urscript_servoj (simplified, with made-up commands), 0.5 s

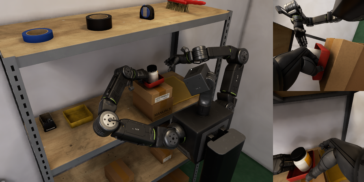R joints 161 37 -93 118 -76 78 -46, 353 -22 312, 38 64 -67, 86 -51 0, 81, tips 13 -11 103, 18 89 104, 3 90 106, -11 90 102, -24 88 86. L joints -39 120 74 111 155 -52 -68, 407 102 223, 42 -42 -81, 30 90 -31, 0, tips 13 -33 104, 17 -43 106, 3 -42 104, -11 -41 103, -23 -40 92. Torso joints 877. Camera -482 768 853, 70 -48 -53, -57 -82 0
right: servoj([2.8085, 0.6542, -1.6238, 2.0529, -1.3198, 1.3681, -0.8085])
right: rq_move(0)
right: set_thumb([0.013, -0.011, 0.103])
right: set_index([0.018, 0.089, 0.104])
right: set_middle([0.003, 0.090, 0.106])
right: set_ring([-0.011, 0.090, 0.102])
right: set_little([-0.024, 0.088, 0.086])
left: servoj([-0.6736, 2.0884, 1.2876, 1.9450, 2.7031, -0.9045, -1.1822])
left: rq_move(255)
left: set_thumb([0.013, -0.033, 0.104])
left: set_index([0.017, -0.043, 0.106])
left: set_middle([0.003, -0.042, 0.104])
left: set_ring([-0.011, -0.041, 0.103])
left: set_little([-0.023, -0.040, 0.092])
set_torso([0.877])

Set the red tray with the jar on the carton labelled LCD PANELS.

right: rq_move(2)
right: set_index([0.017, 0.089, 0.105])
right: set_middle([0.003, 0.090, 0.105])
right: set_little([-0.023, 0.088, 0.086])
left: servoj([-0.6072, 2.1405, 1.2475, 1.9725, 2.6055, -0.8988, -1.1044])
left: set_thumb([0.016, -0.063, 0.088])
left: set_index([0.016, -0.026, 0.097])
left: set_middle([0.004, -0.036, 0.101])
left: set_ring([-0.009, -0.035, 0.099])
